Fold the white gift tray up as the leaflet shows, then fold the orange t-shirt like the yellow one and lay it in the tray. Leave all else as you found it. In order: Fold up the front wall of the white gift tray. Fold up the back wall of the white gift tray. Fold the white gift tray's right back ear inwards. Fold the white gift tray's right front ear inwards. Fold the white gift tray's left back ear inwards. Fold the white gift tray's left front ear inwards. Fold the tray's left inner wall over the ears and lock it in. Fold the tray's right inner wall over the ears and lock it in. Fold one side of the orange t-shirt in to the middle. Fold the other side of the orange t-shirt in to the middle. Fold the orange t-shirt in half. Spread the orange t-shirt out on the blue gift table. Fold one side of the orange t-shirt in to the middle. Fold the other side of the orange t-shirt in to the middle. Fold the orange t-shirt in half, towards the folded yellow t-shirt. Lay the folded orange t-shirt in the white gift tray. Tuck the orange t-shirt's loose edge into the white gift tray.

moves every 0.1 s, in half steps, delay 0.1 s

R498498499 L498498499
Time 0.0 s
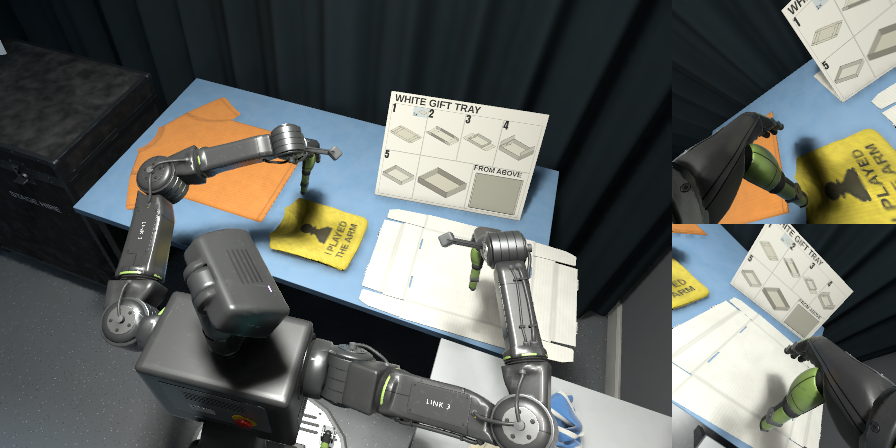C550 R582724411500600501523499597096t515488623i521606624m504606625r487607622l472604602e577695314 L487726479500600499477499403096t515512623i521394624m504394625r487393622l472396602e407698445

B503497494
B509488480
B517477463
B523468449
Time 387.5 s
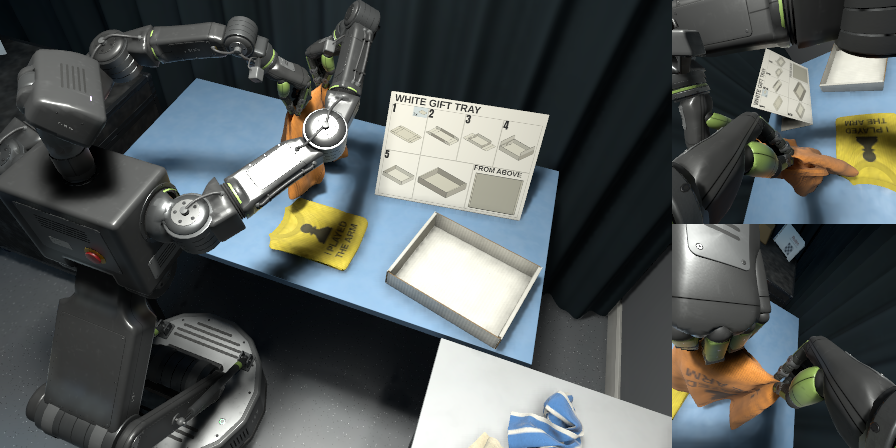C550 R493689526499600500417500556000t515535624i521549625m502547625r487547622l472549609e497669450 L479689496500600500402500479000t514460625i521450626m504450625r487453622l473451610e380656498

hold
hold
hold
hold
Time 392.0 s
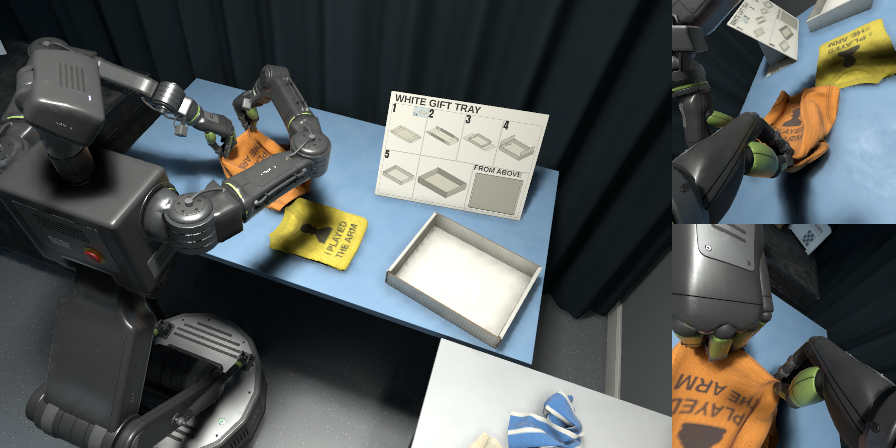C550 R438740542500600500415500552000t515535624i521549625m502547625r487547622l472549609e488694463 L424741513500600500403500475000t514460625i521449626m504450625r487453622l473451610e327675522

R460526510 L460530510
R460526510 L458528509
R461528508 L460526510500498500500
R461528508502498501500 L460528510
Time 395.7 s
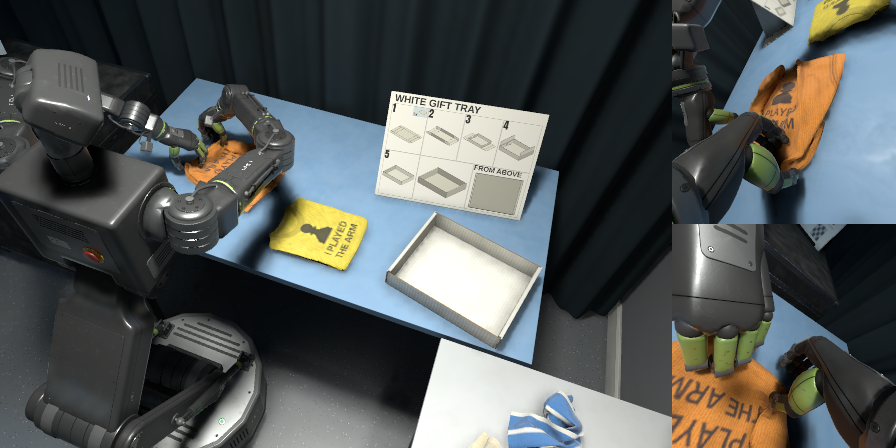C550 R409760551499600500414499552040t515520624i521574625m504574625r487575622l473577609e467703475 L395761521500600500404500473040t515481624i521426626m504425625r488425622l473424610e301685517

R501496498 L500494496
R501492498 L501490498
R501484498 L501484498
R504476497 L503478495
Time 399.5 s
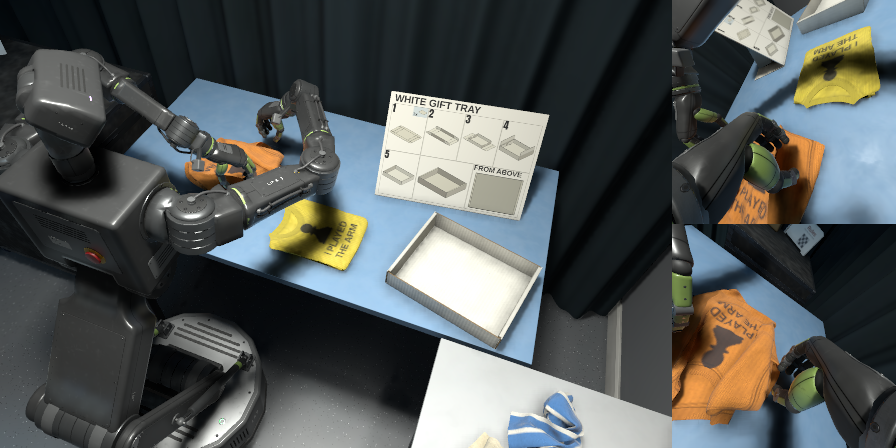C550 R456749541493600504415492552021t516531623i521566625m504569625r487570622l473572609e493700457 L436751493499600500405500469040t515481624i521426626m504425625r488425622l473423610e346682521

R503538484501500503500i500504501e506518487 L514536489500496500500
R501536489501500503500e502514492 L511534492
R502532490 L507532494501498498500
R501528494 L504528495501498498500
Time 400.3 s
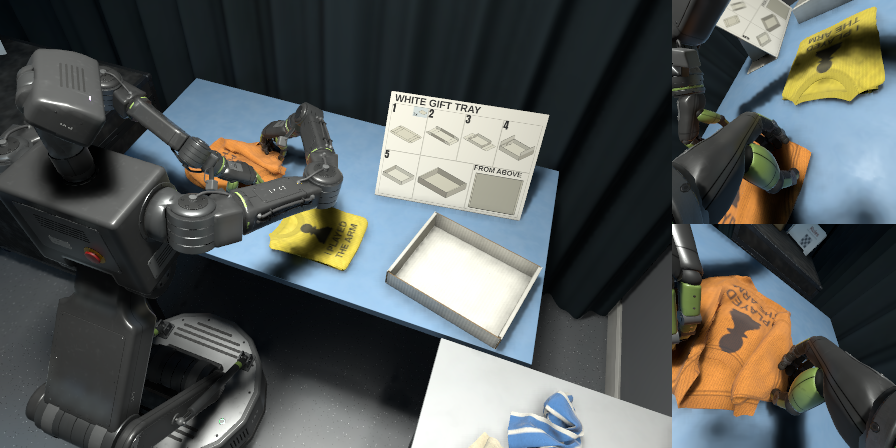C550 R457762537491599506415489551030t515524624i521570626m504569625r487570622l473572609e494707452 L440763491500600500406500466040t515481624i521426626m504425625r488425622l473423610e353692520

hold
hold
R496496498
hold
L496498498
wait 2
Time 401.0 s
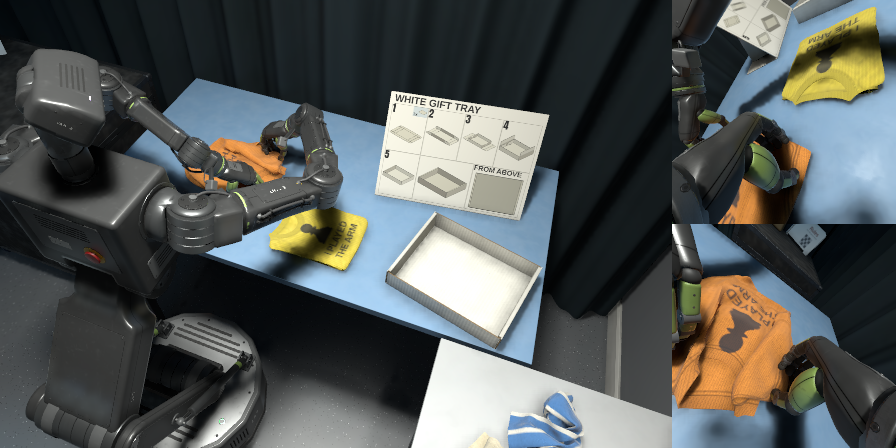C550 R457762537491599506415489552030t515524624i521570626m504569625r487570622l473572609e494708452 L440763491500600500406500466040t515481624i521426626m504425625r488425622l473423610e353693520

hold
R496500498 L493502501
R494502499 L490504502
R494504499 L491504500
R496504500 L494504499
R498504499 L498506499
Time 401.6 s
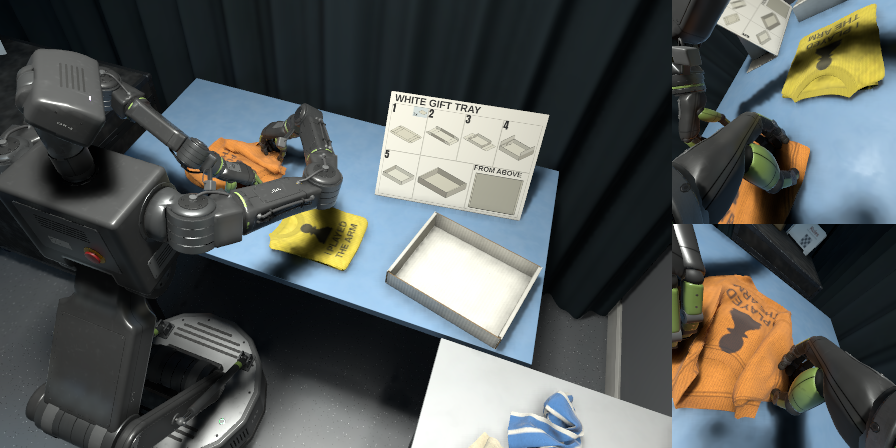C550 R456762538491599506415489552030t515524624i521570626m504569625r487570622l473572609e494708452 L439764491500600500406500466040t515481624i521426626m504425625r488425622l473423610e352693520

R498504499 L498506499
R498506499 L498504499
R496506498 L498504499
R496504498 L498504499
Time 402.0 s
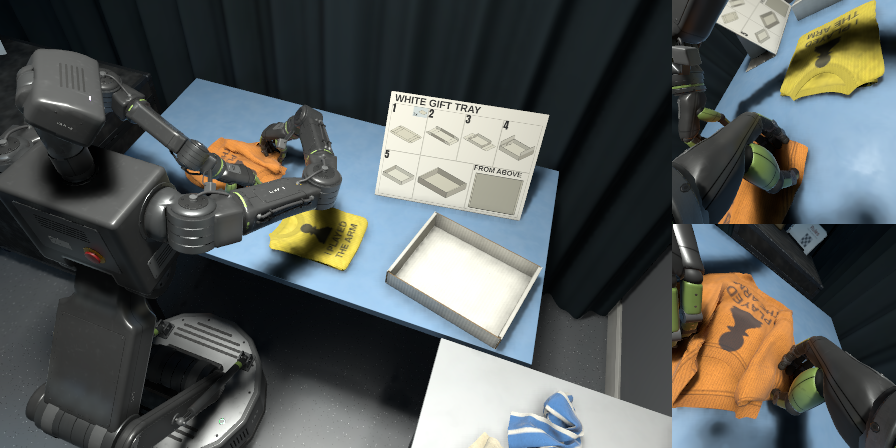C550 R456764538490599506415489552030t515524624i521570626m504569625r487570622l473572609e494709452 L439766491500600500406500466040t515481624i521426626m504425625r488425622l473423610e352694520

R496504498 L496506498
R496504498m500501500 L496506498
R498504499 L496506498
hold
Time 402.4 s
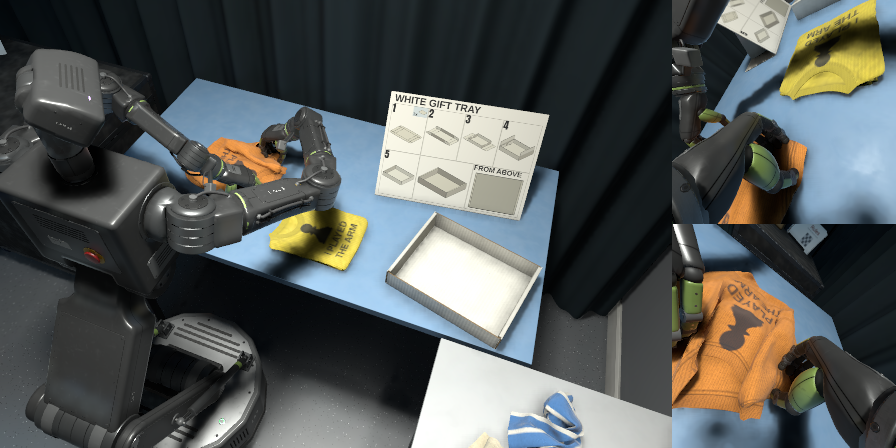C550 R456765538490599506415489552030t515524624i521570625m504569625r487570622l473572609e493710452 L439766491500600500406500466040t515481624i521426626m504426625r488425622l473423610e352695520

Rm500501501
R496504498
hold
Rt500499501
hold
Rt500504500i500495500m500496500r500495500l500495500 Lt500495500i500506499m500505500r500505500l500503500
R496504500t500506500m500495500 L495504497i500506500
R493504501t500506500i500495500m500495500r500495500l500495500 L493504497r500505500l500503500
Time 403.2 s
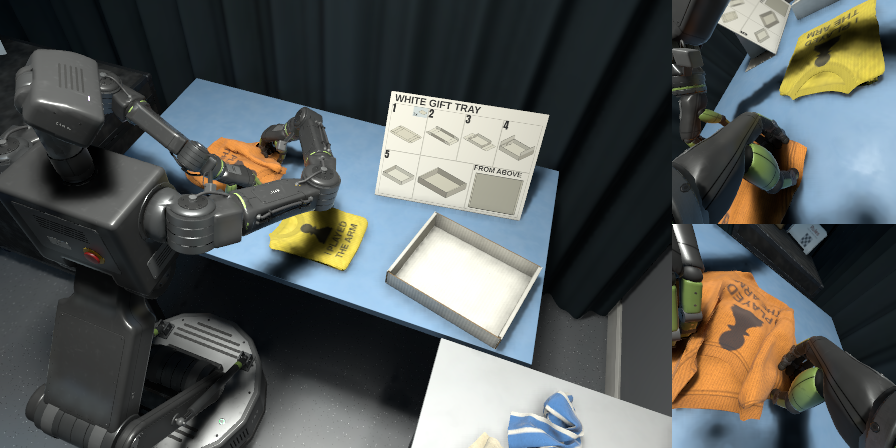C550 R456765538490599506415488552029t515525625i521569625m504568625r487569622l473571609e493710452 L439767491500600500406500466039t515481624i521427625m504427625r488426622l473424610e352695520

R493504501t500505500i500494500m500495500r500495500l500495500 L492504498t501496500i500504500m500504500r500505500l500503500
R493504501t500505500i500495500m500495500r500495500l500495500 L490506498t501496500i500505500m500504500r500505500l500503500
R495504502t500506500i500494500m500495500r500495500l500495500 L490506498t501496500i500505500m500504500r500505500l500504500
R495506502t500506500i500494500m500495500r500495500l500495500 L490504498t500496500i500505500m500504500r500505500l500504500
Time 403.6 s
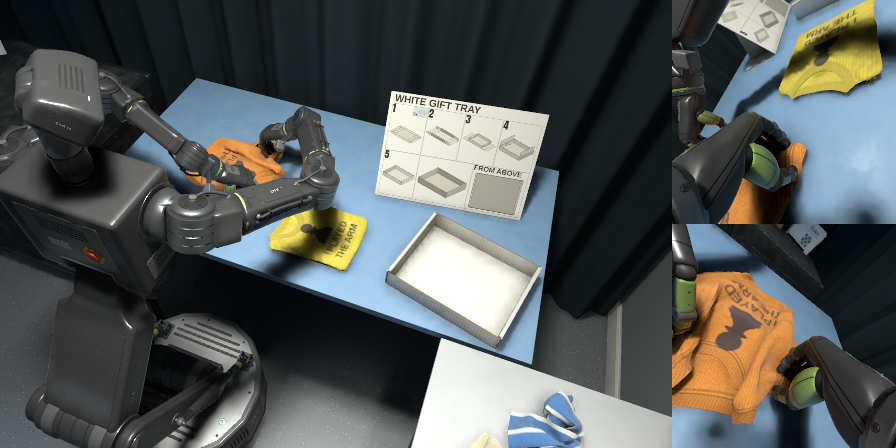C550 R455765539490599506415488552017t515531625i521563626m504562625r487562622l473564609e493710453 L438767491500600500406500466027t515476624i521434625m504433625r488433622l473428610e351695520

R493506501t500507499i500494500m500495500r500495500l500495500 L490504498i500506500m500504501r500505500l500504500
R496504500t500508499i500493500m500495500r500495500l500494500 L490506498t500497501i500506500m500504501r500505500l500505500
R495506502t501504499i500493499m500495500r500495500l500494500 L490506498t500497500i500506499m500504500r500505500l500505500
R493506501i500493499m500494500r500495500l500494500 L488506497t500496500i500506499m500505500r500505500l500506500
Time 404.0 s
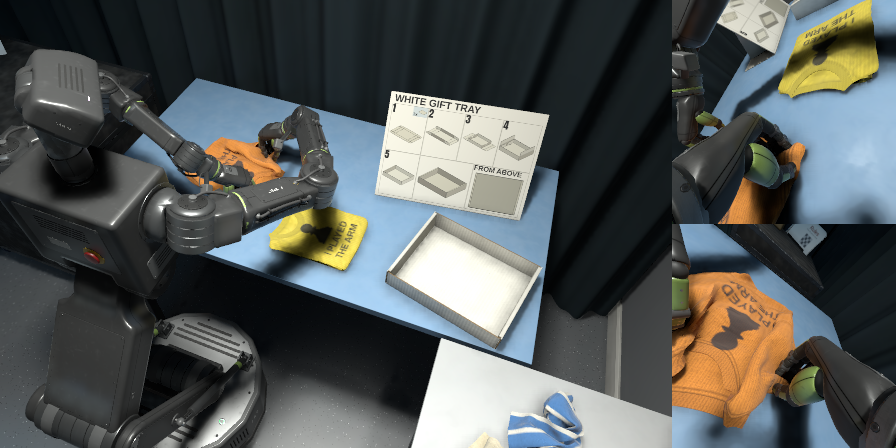C550 R454765539490599506415488552009t514534625i521557626m504557626r487556622l473558609e492710454 L437767490500600500406500466017t515471624i521440626m504438625r488439622l473433610e350695520

R494506499i500498499m500493500r500494500l500494500 L488506497t501496500i500506500m500505500r500506500l500506500
R496506500m500493499r500494500l500495500 L490506498t501497500m500504500r500506500l500506500
Rt501507498i500497499m501497498 L490506498t500497501i500505500m500504501r500506500l500506499
Rt502521494i499490497m501495497 L488506497t500496500i500507499m500504500r500506499l500506499
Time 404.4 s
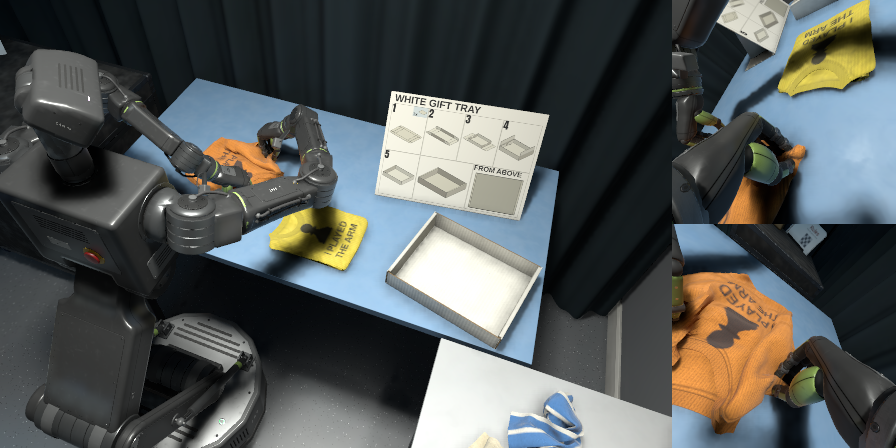C550 R453765540490599506415488551007t515531626i521554626m503552627r487549622l472550610e491710454 L435767490500600500406500466006t515466624i521446626m504444625r488446622l473441610e350695520

R499504497t503534486i498483493m501492495 Lt500496500i500507498m500505500r500506499l500505500
Rt505541480i498478490m501489494 Lt501494500m500505500l500504500
Lt501498500i499503499m500505500l500505500
R496506498 L495506497t501495499m500501499
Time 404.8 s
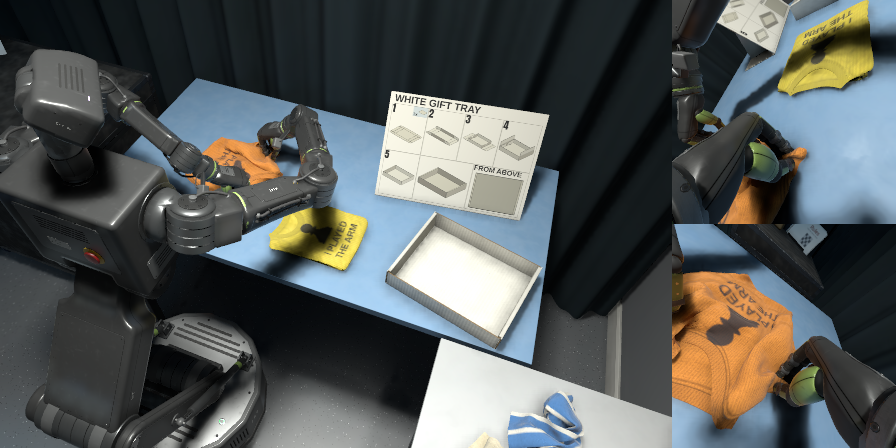C550 R453765540490599506415489551003t514535625i519553626m504552626r487547622l473549610e491710454 L435766490500600500406500466002t514465625i522448626m504447626r487452622l473448609e349695520

Rt506539480 Lt502481494i498511496m501505497
Rm500488494 L494506499t504468486i498518492m501509495
Lt506460480i498523489m501512494
Ri499478489
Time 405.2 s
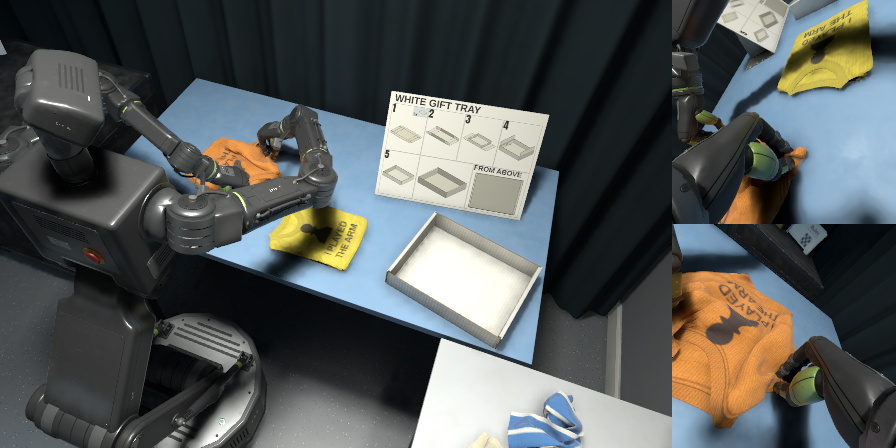C550 R453765540490599506415489552002t514535625i520553626m503552626r487547622l473549610e491710454 L434766489500600500406500466001t514464625i521448626m504447626r488453622l473451609e349695520

Rt506540480 Lt505462480
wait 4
R497502496498500499500 L496502500
R498498499 L496496500
R498490499 L496488498
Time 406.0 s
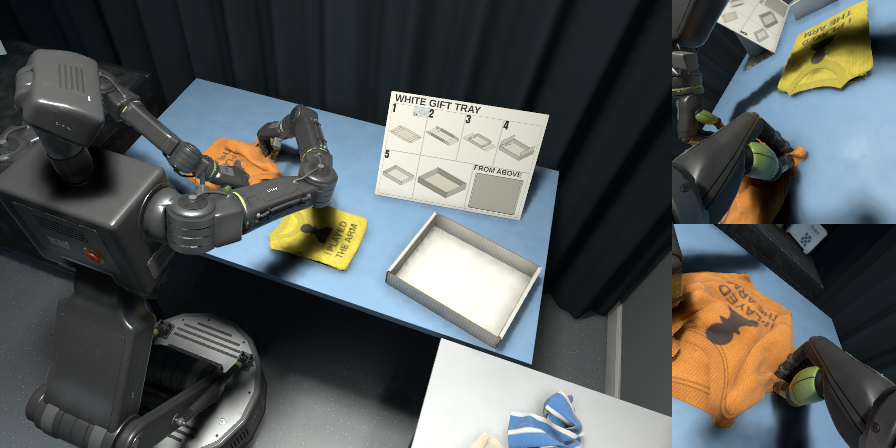C550 R453764540491599506415489552002t514535625i522552626m501551626r487547622l473549610e492710454 L434766489500600500406500466000t515463625i521448626m504447626r488453622l473451609e349695521

R497480501 L495480497
R499472502499500497500 L495472497
R498468504 L496466498
R499466506 L496464498
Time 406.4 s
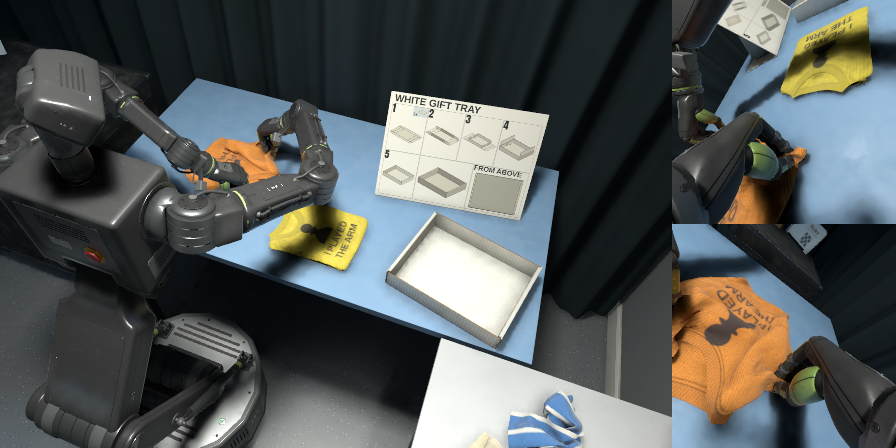C550 R453760540491600505415490552002t514535625i522552626m501551626r487547622l473549610e492708455 L434762489500600500406500466000t514463625i521448626m504447626r488453622l473451609e348692521

R498466508 L494464499
R498462514500502500500 L489464499
R495460520 L487460500
R496460522500502500500 L482458500500498500500
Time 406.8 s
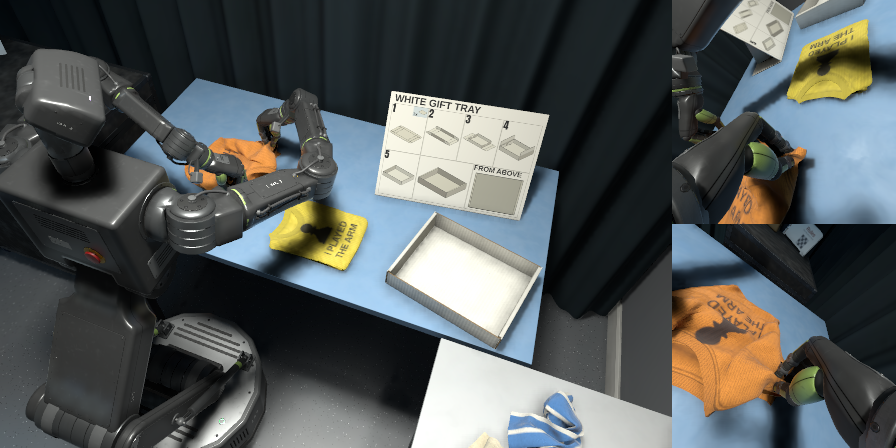C550 R453753543491600505415490552002t514535625i522552626m501551626r487547622l473549610e491705457 L432754489500600500406500466000t515463625i521448626m504447626r488453622l473451609e347687521

R496458527500504500500 L479458501
R495458529500506500500 L478458501500498500500
R495460531501506498500 L478458501500496500500
R495468524 L482466500
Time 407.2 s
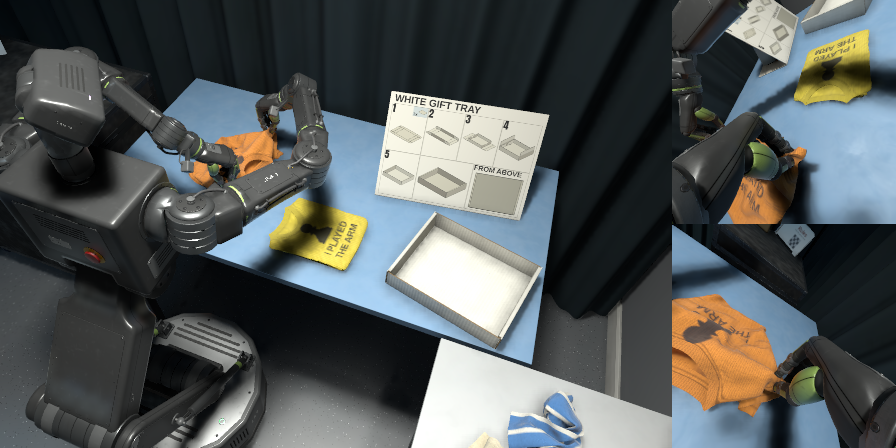C550 R453745549491599505417490555002t514535625i522552626m501552626r487547622l473549610e488700461 L428745490500600500407500464000t514463625i521448626m504447626r488453622l473451609e343681522

R497478516 L487480499
R499488506 L494490499
hold
hold
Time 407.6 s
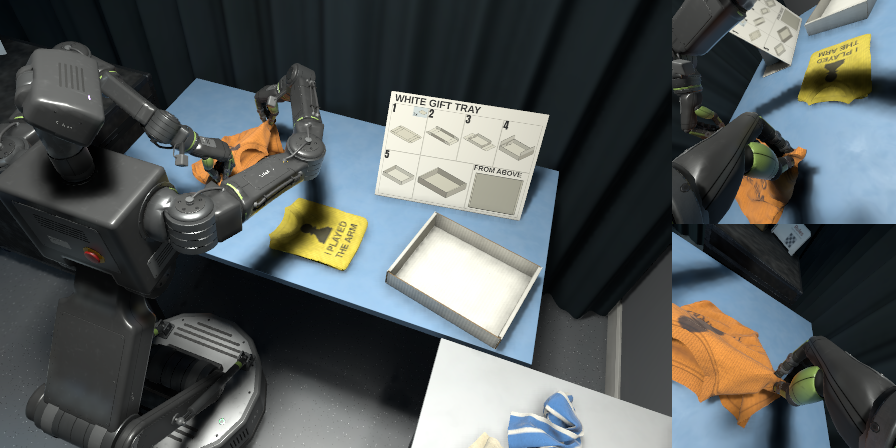C550 R452741553492600505417490556002t514535625i522552626m501552626r487547622l473549610e484698465 L426741490500600500407500463000t514463625i521448626m504447626r488453622l473451609e340677522

hold
hold
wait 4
R494494499500502500500 L491492500
R489486504500504500500 L485486504
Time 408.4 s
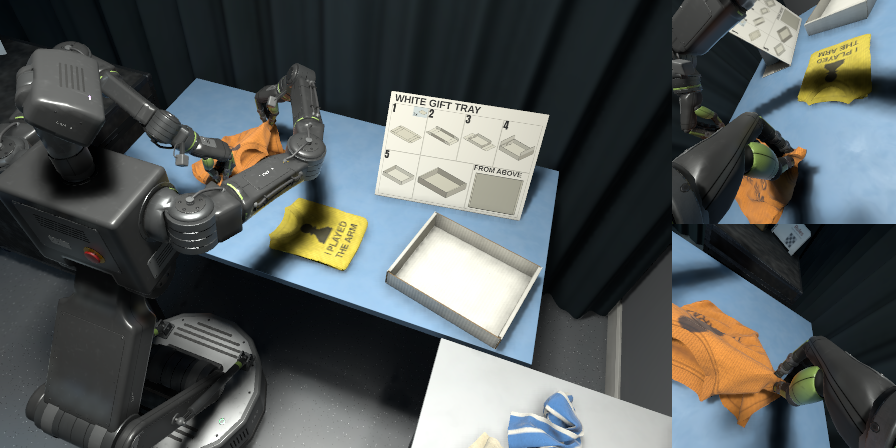C550 R452741552492600505418490556002t514535625i522552626m501552626r487547622l473549610e485698465 L426741490500600500407500463000t514463625i521448626m504447626r488453622l473451609e340677522

R481476507502506501500e497484505 L474476508500498500500
R473468510502510501500 L465466513
R471462511502510501500 L461462513
R468462512503510504500 L458462514500498500500
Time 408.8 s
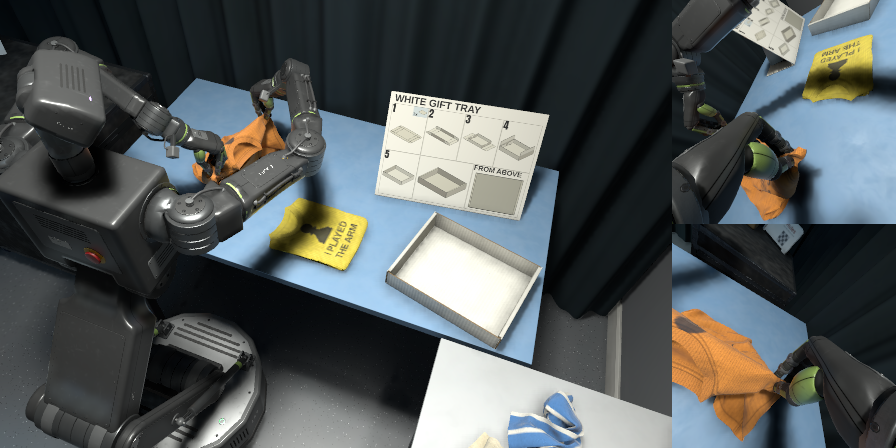C550 R448736555491599506421489560002t514535625i522552626m501552626r487547622l473549610e485695465 L420736492500600500407500462000t514463625i521448626m504447626r488453622l473451609e334674522

R470464512503510504500 L460464514
R473466511502510501500 L464466512
R479474508502506501500 L472474509
R488482503502504501500i497478490 L482482505
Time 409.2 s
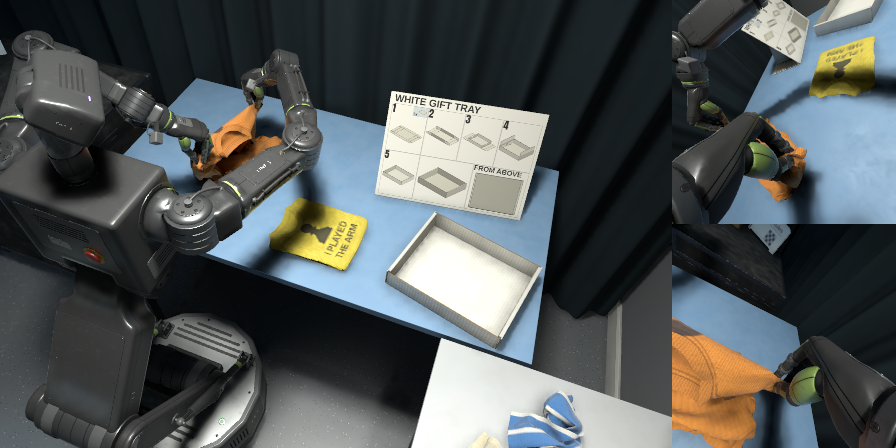C550 R442728557490599508426487566002t514535625i522552626m501552626r487547622l473549610e483692467 L412729495500600500408500462000t514463625i521448626m504447626r488452622l473451609e322670520

R496492500
hold
Ri497477489 L501498498
R499498497
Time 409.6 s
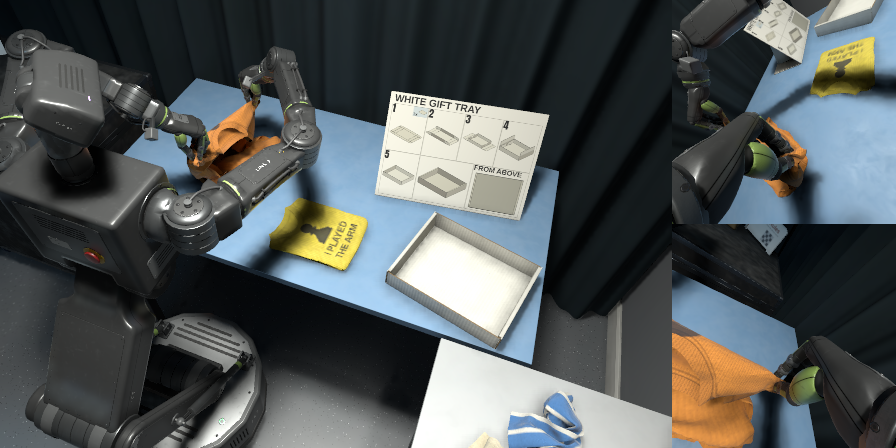C550 R441727558490599509427487567001t514536625i522553626m501552626r487547622l473549610e483691467 L411727496500600500408500462000t514463625i521448626m504447626r487452622l473451609e319669520

hold
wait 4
B500501501
B500507510
B500519527
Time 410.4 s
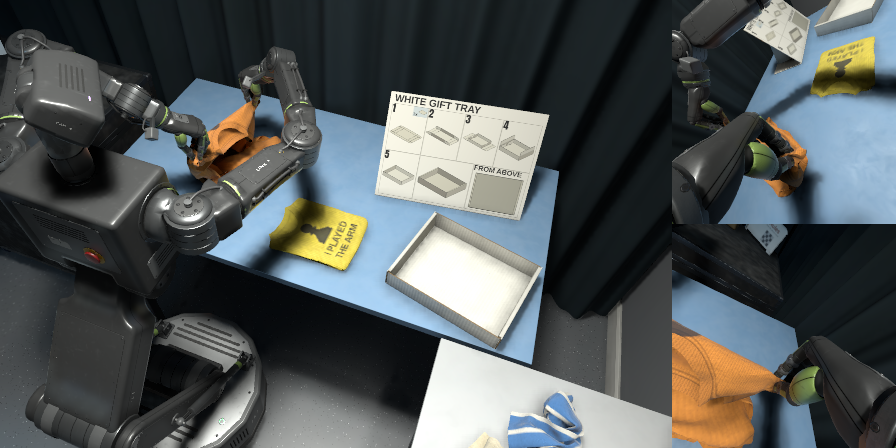C550 R441727558490599509426486566001t514536625i522552626m501552626r487547622l473549610e483691467 L411727496500600500408500462000t514463625i521448626m504447626r487452622l473451609e319669520

B500530543
B500535550
B500533546
L503498495 B500524532
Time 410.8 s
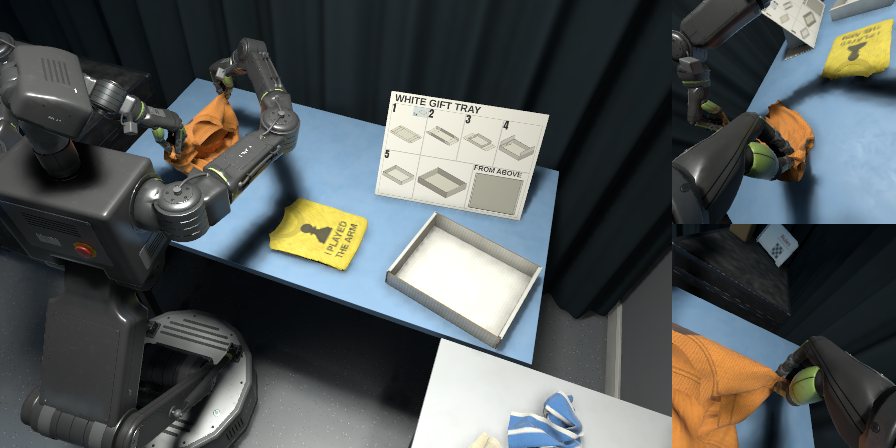C550 R413727568489599508419486558001t514536625i522552626m501552626r487547622l473549610e465691483 L391727503500600500413500451000t514463625i521448626m504447626r487452622l473451609e296669516

B499510514
hold
hold
hold
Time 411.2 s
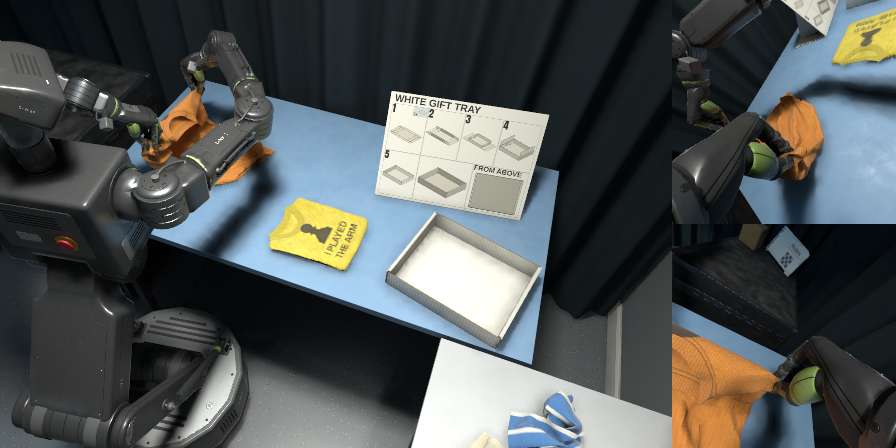C550 R398727571489599507416487553001t514536625i522552626m501552626r487547622l473549610e456691489 L379727505500600500416500446000t514463625i521448626m504447626r487452622l473451609e287668513

R486498502
hold
hold
hold
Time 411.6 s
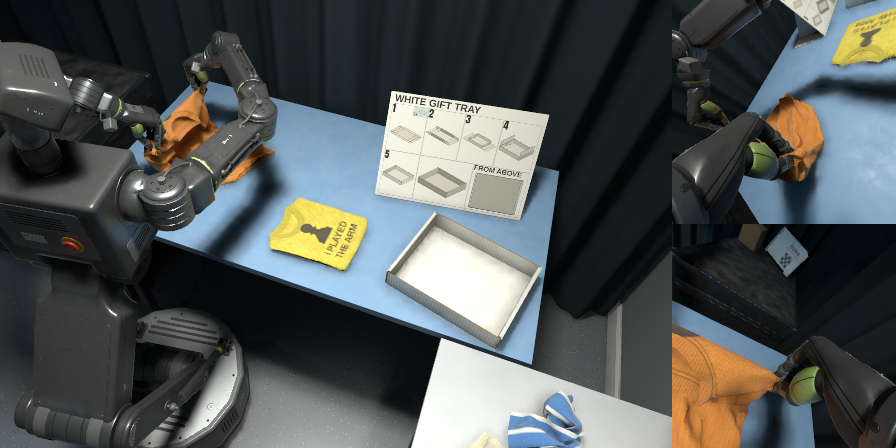C550 R399727572488599507416487553001t514536625i522552626m501552626r487547622l473549610e456691489 L380727505500600500416500446000t514463625i521448626m504447626r487452622l473451609e286669513

hold
hold
hold
hold
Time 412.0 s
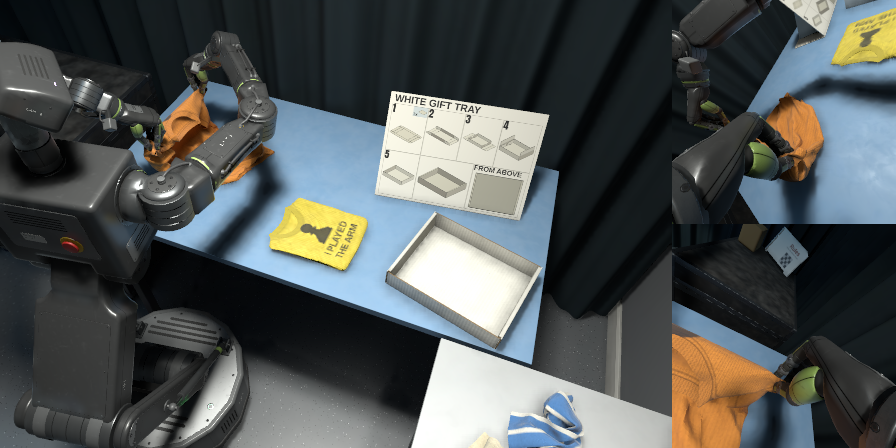C550 R399727571488599507416486553001t514536625i522552626m501552626r487547622l473549610e456691489 L380727505500600500415500447000t514463625i521448626m504447626r487452622l473451609e286669513

hold
hold
hold
hold
R504490495502502501500 L502490496
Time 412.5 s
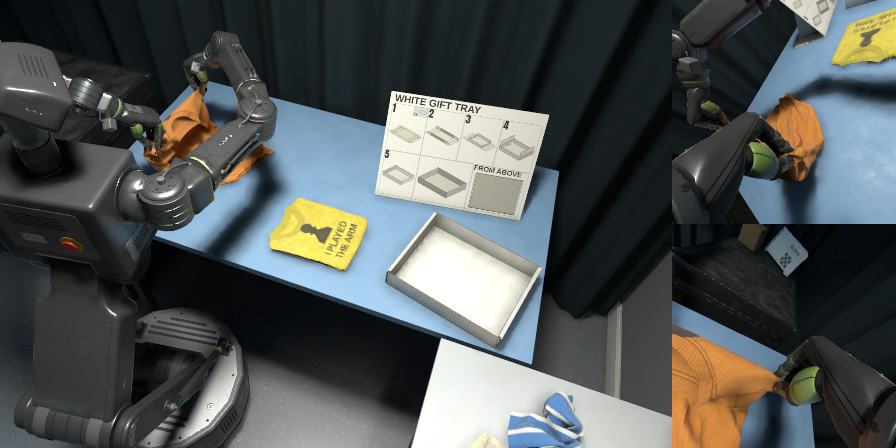C550 R399727571488599507416487553001t514536625i522552626m501552626r487547622l473549610e456691489 L380727505500600500416500447000t514463625i521448626m504447626r487452622l473451609e286669513

R510478493503504504500 L506478496501502498500
R518462491504506506500 L512464493504502495500
R525450490506506507500 L518452491505504494500
R530442488506508507500 L522442490503504493500
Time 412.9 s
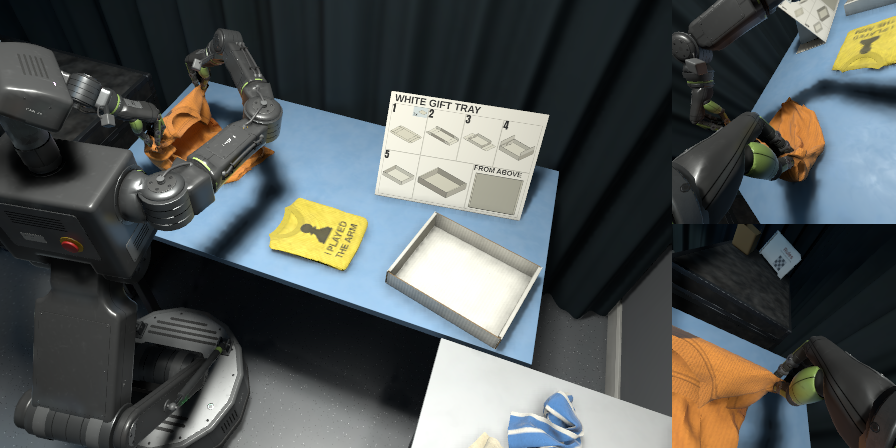C550 R402722571486598510419483555001t514536625i522552626m501552626r487547622l473549610e459690487 L382722504502600502415503448000t514463625i521448626m504447626r487452622l473451609e286667513

R533440487506510507500 L523440489503504493500
R533442487507508510500 L523442489505504494500
R533442487507508510500m504488494e531482477 L525442490505504494500e507486499
R535440487506508507500 L525440490504504491500e512472493
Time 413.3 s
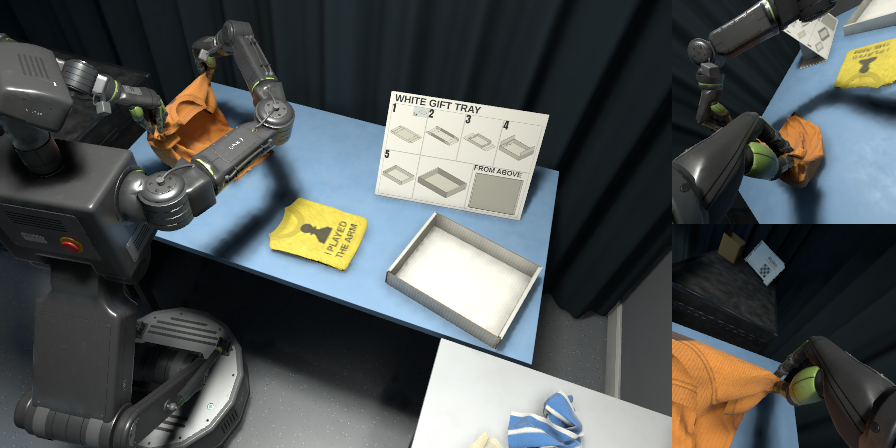C550 R409709568480597516424475559001t514536625i522552626m501552626r487547622l473549610e467687482 L388709503508600505413509451000t514462625i521448626m504447626r487452622l473451609e289661512

R533442487506508507500 L526442488503506493500
R531442486506508507500 L526440488503506493500
R534446485506506507500m499486493 L526444488503504493500
R534440485506506507500 L527442489504504491500
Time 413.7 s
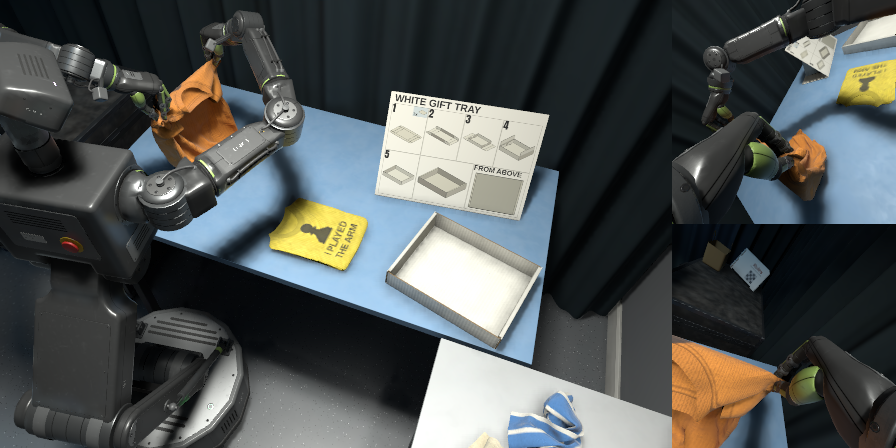C550 R417697566476595521429468563002t515536625i522552626m506553627r487547622l473549610e473682477 L394697500513599507412515454000t514462625i521448626m504447626r487452622l473451609e292655510

R535438486506506507500 L527440489504506491500
R533438487506506505500 L526438486503506493500
R533436487506506505500 L528436487503506493500
R534434485506506507500 L530434488504506491500
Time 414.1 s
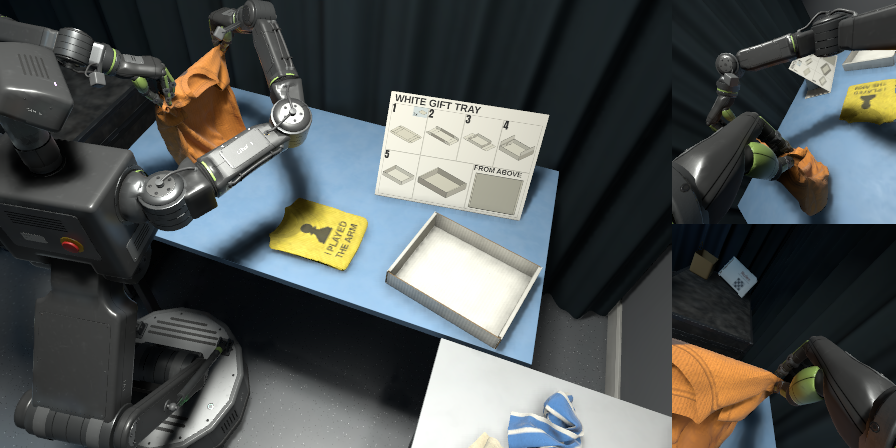C550 R424684563472592527434462564001t514536625i522553626m501553627r487547622l473549610e477679472 L401684498519598509411521459000t514462625i521448626m504447626r487452622l473451609e296650509

R535436486506506507500 L529434485504504491500
R534436485506504505500 L532436484503504493500e526472486
R534440483506504505500e509478485 L531440486503506493500e526476486
R536446484506506505500 L532446484503506493500
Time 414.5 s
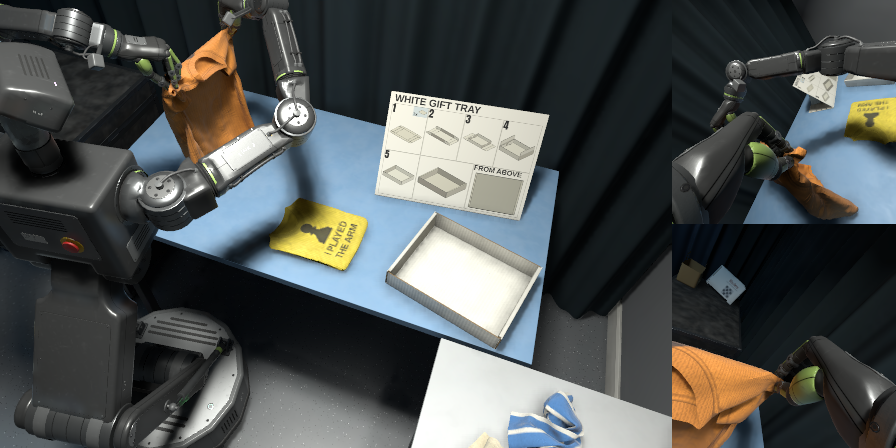C550 R432670560469589532438455565001t513536625i522553626m501553627r487547622l473549610e479676469 L409670495525596511411527463000t514462625i521448626m504447626r487452622l473451609e302644506

R535450486505504504500 L534452485504506491500
R538458485505504504500 L534460485502506490500
R538466485505504503500 L534466485502506492500
R539474483505502503500 L537474482503504493500
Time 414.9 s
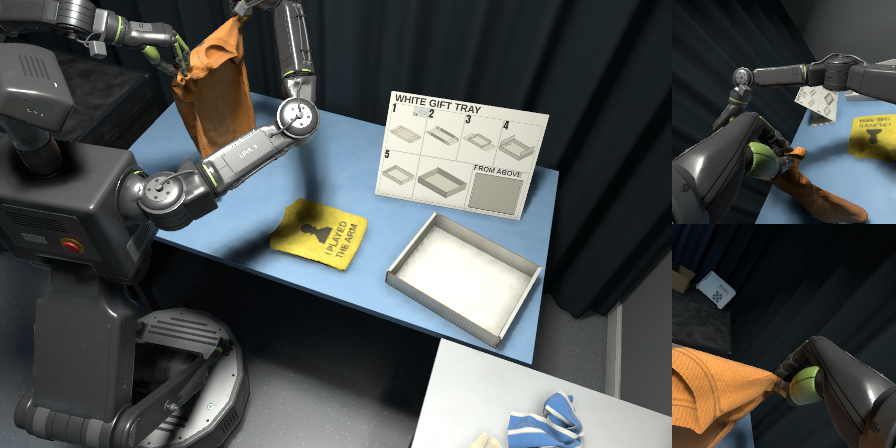C550 R441660557467587537442450565001t513536625i522553626m501553627r487547622l473549610e481673465 L417660492531594511411533468000t514462625i521448626m504447626r487452622l473451609e308641504

R540478481503502504500 L538478480503504493500
R542480480503502504500 L540480481502504492500
R542480482504502502500 L540480481502504492500
R544482481504502502500 L542482482504506491500
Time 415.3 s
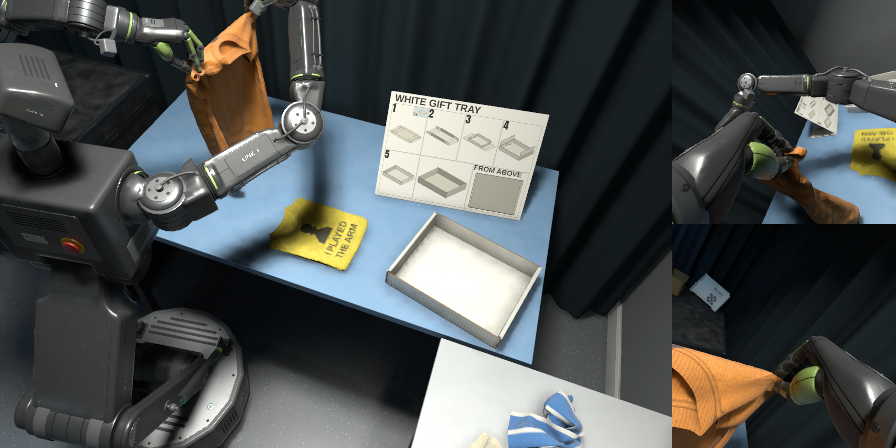C550 R451656554465585540444447564001t513537625i522553626m501553627r487547622l473549610e484672462 L426656489536592512412538471000t514462625i521448626m504447626r487452622l473451609e316639503

R542484480503502504500e510494483 L542484482504506491500
R544484481 L542486480502504492500
R547484480504502502500 L545486479502504492500
R548488478 L546488477502504492500
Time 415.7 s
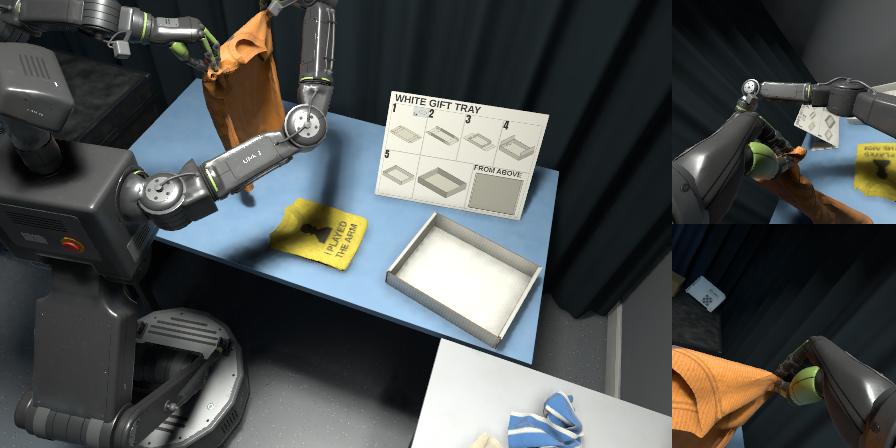C550 R461653550464583542446445564001t513537625i522553626m501553627r487547622l473549610e486672459 L437653485542590512413544475000t514462625i521448626m504447626r488453622l473451609e324638501

R550490479502502501500 L546490477503504493500e538484476
R547490480 L546492477503504493500e533476467
R542492480502500501500 L542494480502504492500e531478468
R531494486 L532496484e525484474
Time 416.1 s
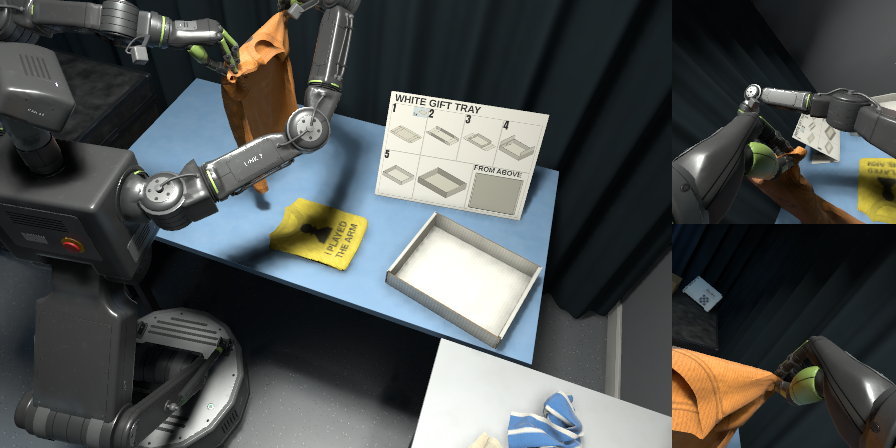C550 R473651546464582544447443563001t513537625i522553626m501553627r487547622l473549610e487671456 L448651481547588512415548479000t514462625i521448626m504447626r488453622l473451609e332635496

R518496491 L518496491e517490482
R504498495 L504498495501500498500e509496491
R499496497 Le504498495
hold
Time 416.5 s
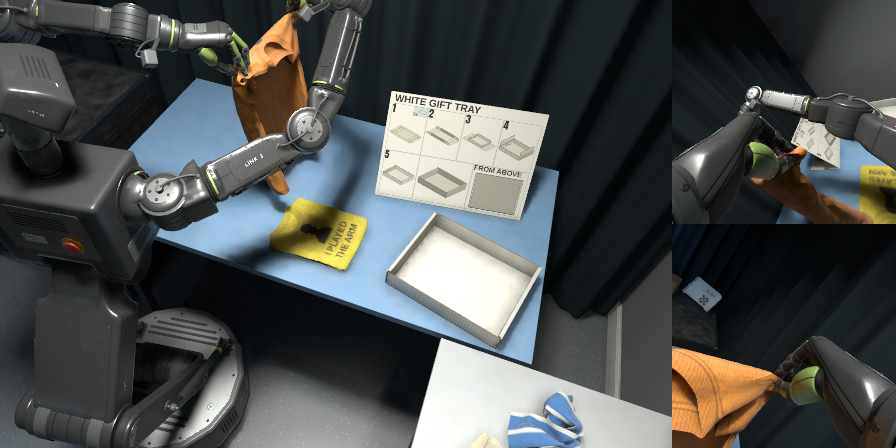C550 R477651544463582544447443563001t513537625i522553626m501553627r487547622l473549610e487671456 L452651479548587512416550479000t514462625i521448626m504447626r488453622l473451609e335632492

hold
hold
L499498497
R496498498
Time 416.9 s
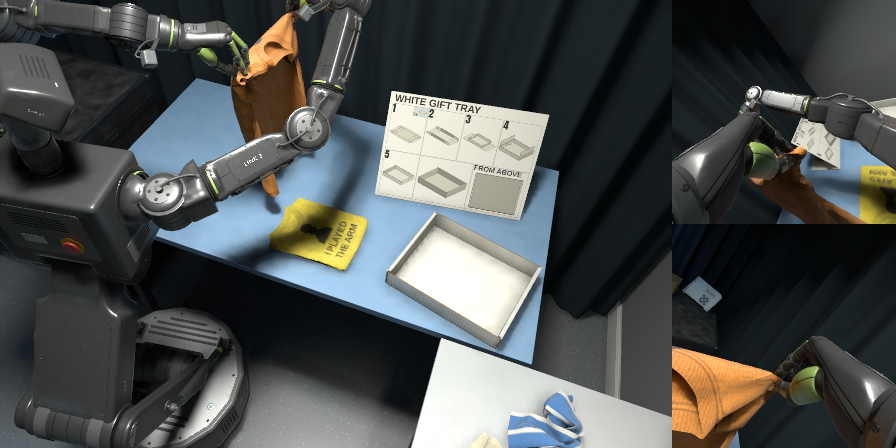C550 R477651544463582544447443563001t513537625i522553626m501553627r487547622l473549610e487670456 L452651479548587512416550479000t514462625i521448626m504447626r488453622l473451609e335632492

R495498497
hold
hold
R496496498
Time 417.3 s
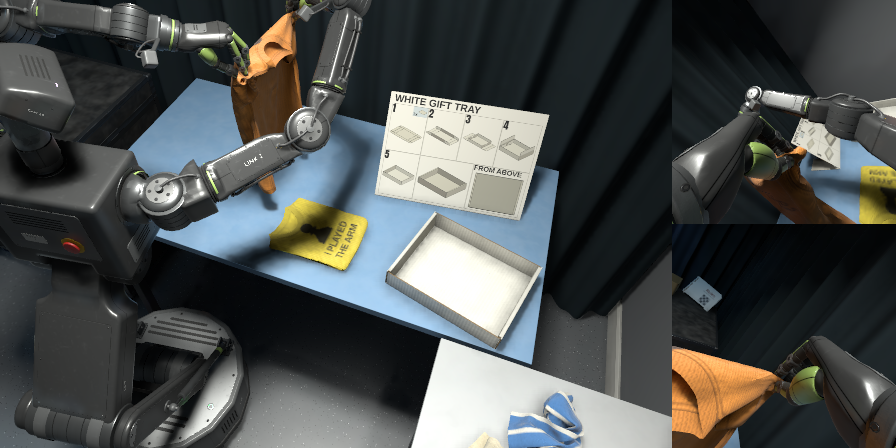C550 R477651544463582544447443563001t513537625i522553626m501553627r487547622l473549610e487670456 L452651479548587512416550479000t514462625i521448626m504447626r488453622l473451609e335632492

hold
hold
hold
hold
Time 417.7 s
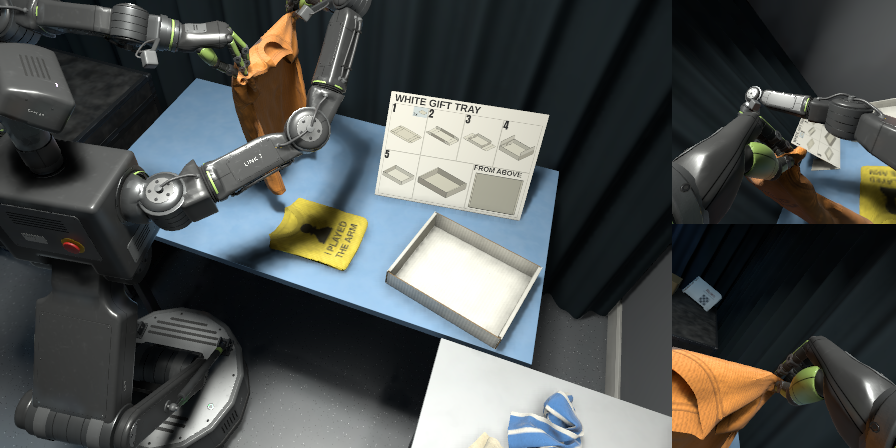C550 R477651544463582544447443563001t513537625i522553626m501553627r487547622l473549610e487670456 L452651479548587512416550479000t514462625i521448626m504447626r488453622l473451609e335632492

hold
hold
hold
hold
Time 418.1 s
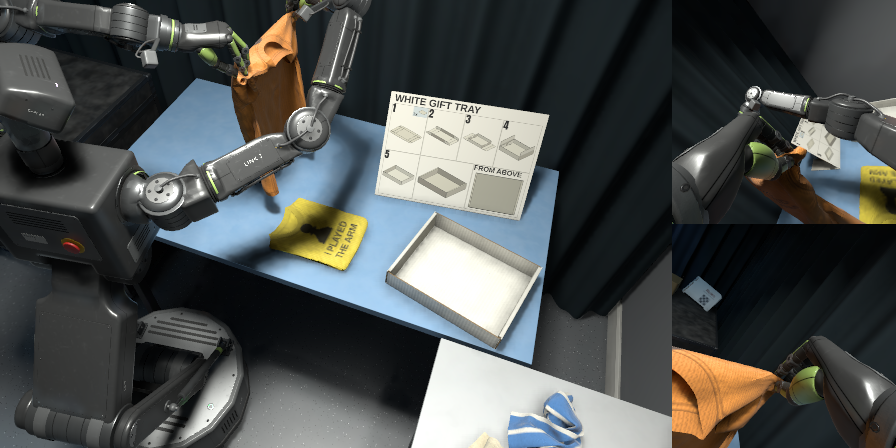C550 R477651544463582544447443563001t513537625i522553626m501553627r487547622l473549610e487670456 L452651479548587512416550479000t514462625i521448626m504447626r488453622l473451609e335632492

hold
hold
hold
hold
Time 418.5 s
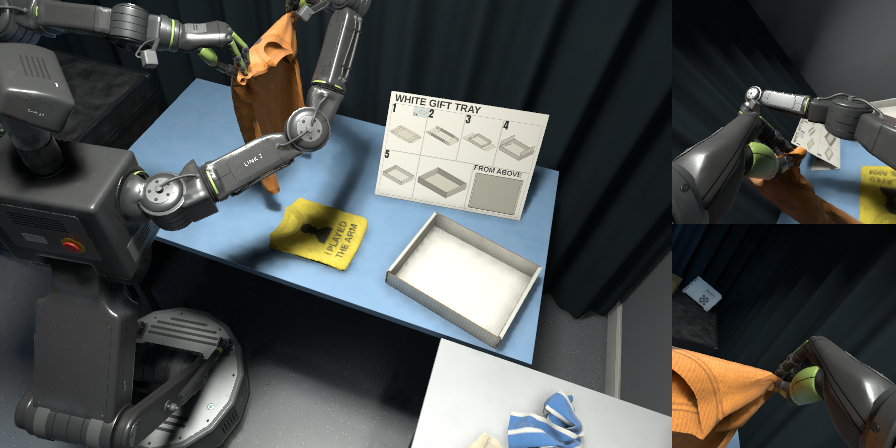C550 R477651545463582544447443563001t513537625i522553626m501553627r487547622l473549610e487670456 L452651479548587512416550479000t514462625i521448626m504447626r488453622l473451609e335632492

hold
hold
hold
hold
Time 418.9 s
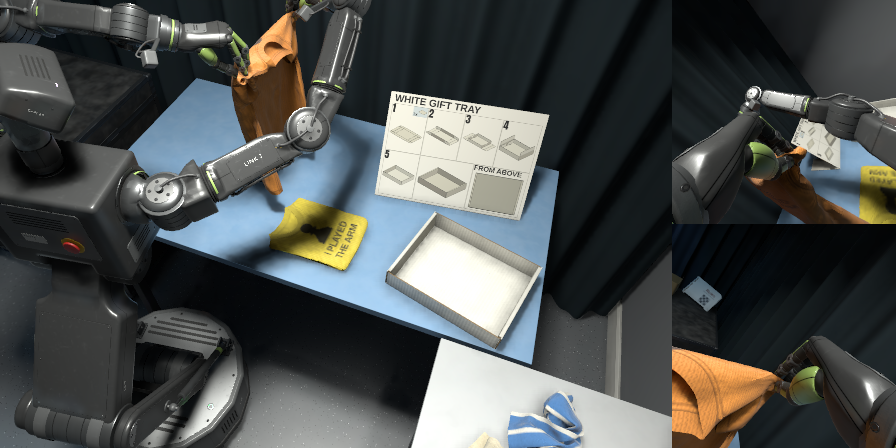C550 R477651545463582544447443563001t513537625i522553626m501553627r487547622l473549610e487670456 L452651479548587512416550479000t514462625i521448626m504447626r488453622l473451609e335632492

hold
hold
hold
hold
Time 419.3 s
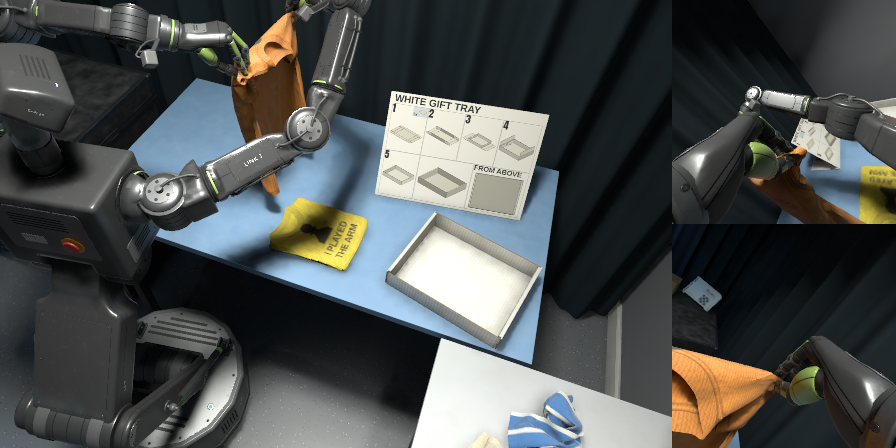C550 R477651545463582544447443563001t513537625i522553626m501553627r487547622l473549610e487670456 L452651479548587512416550479000t514462625i521448626m504447626r488453622l473451609e335632492

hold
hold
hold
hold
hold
